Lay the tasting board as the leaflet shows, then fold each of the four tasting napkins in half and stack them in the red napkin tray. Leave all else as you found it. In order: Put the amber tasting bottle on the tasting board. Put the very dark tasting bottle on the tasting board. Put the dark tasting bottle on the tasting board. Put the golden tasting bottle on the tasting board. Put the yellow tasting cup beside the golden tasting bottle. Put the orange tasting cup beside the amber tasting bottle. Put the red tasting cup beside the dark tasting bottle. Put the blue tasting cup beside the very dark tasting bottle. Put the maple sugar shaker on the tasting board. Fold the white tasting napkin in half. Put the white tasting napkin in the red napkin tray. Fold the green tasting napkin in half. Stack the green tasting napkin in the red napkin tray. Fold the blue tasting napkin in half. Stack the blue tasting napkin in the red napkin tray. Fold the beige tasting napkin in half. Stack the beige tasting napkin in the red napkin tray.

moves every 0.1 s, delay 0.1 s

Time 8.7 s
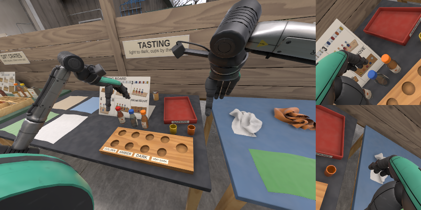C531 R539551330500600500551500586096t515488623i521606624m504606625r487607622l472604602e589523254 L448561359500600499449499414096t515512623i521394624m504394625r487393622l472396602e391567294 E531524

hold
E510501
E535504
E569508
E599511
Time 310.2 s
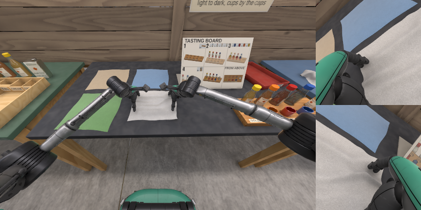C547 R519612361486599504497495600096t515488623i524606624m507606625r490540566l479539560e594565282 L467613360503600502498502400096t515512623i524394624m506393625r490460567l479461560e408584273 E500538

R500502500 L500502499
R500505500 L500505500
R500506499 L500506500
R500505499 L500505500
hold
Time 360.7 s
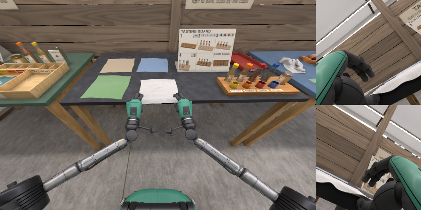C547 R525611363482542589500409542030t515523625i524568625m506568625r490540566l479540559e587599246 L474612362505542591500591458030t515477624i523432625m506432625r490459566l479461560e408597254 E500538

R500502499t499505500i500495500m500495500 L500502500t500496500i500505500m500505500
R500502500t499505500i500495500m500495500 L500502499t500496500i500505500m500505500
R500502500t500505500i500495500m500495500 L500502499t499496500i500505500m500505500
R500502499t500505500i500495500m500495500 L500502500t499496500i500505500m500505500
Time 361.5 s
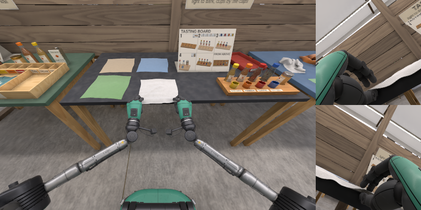C547 R524613362482542589500409542005t515535625i524556626m506555625r490540566l479540559e587600246 L474614362505542591500591458007t515467624i524445626m506445625r490459566l479461560e408598253 E500538

R500500500t500506500i500494499m500495500 L500500500t500495500i500506499m500505500
Rt500506500i500494499m500495500 Lt500495500i500505499m500506500
Rt500508499m500495499 Lt500494500
Rt500508499 Lt500492500
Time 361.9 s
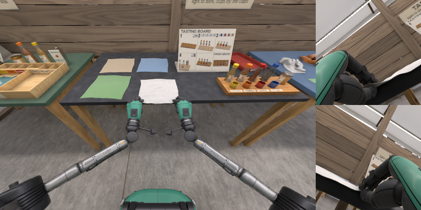C547 R524614362482542589500409542000t515539626i525550626m506551626r490540566l479540559e587600246 L474615362505542591500591458000t515463625i524450626m506449627r490459566l479461560e409598253 E500538

Rt502516495i497494498m499492496r500500499l500500499 Lt501485495i498507497m499508495r500500499l500500499
Rt503528488i495489495m498486492r500500497l500500497 Lt503474489i495513495m498514492r500500497l500500497
Rt505538482i494484492m498481488 Lt504465482i493517492m497518489
Rm497481489r500500497l501501497 Lt503466483r500500497l501500497
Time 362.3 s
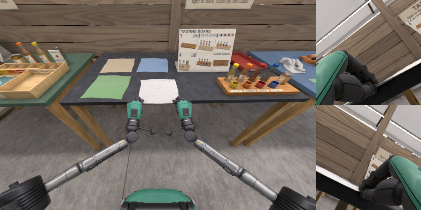C547 R524614362482542589500409542000t514541626i523548625m507551627r490540565l478540558e587600246 L474615362505542591500591458000t516460625i524451625m506452626r490459565l479461559e409598253 E500538

Rr500500497l501501498 Lr500500497l501500498
Rl501501498 Lm497515491l501500498
Rr500500497l500500498 L499500499r500500497l500500498
Rl500500498 Ll500500498
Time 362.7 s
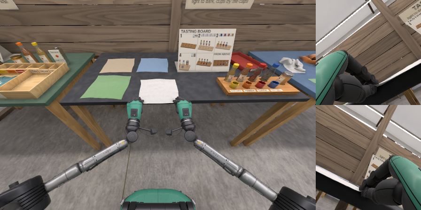C547 R524614362482542589500409542000t514543625i523548625m507550627r490540561l479541555e587600246 L474614362505542591500591458000t516459625i525453625m507453625r490460561l479461555e409598253 E500538

Rr500501497l500500498 Lr500499497l500500498
Rl500501498 Ll500499498
Rr500501498l500501498 Lr500499498
R500499499r500501499 L500499499r499499498l500499499
